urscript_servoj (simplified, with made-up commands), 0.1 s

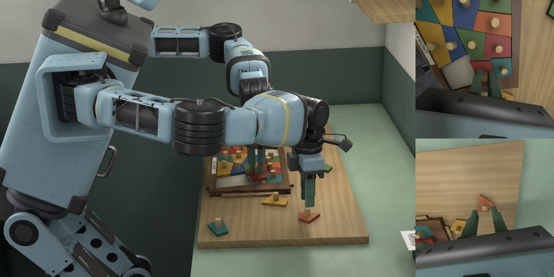R joints 117 47 -99 91 -90 81 -141, 549 -288 75, -1 0 -100, 8 -100 0, 30. L joints 116 -1 -100 85 90 -80 148, 450 -81 64, 0 0 -100, 89 -45 0, 13. Torso joints 406. Base. Camera 324 -1715 799, 0 93 -37, 100 -2 -6
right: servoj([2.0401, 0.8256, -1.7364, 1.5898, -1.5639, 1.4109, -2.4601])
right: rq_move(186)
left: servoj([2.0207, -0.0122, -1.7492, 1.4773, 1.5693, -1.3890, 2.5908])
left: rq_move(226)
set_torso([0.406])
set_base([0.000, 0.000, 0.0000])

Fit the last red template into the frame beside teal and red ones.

right: servoj([2.0309, 0.8237, -1.7383, 1.5863, -1.5696, 1.4026, -2.4606])
left: servoj([2.0165, -0.0112, -1.7519, 1.4786, 1.5651, -1.3859, 2.6006])
left: rq_move(240)
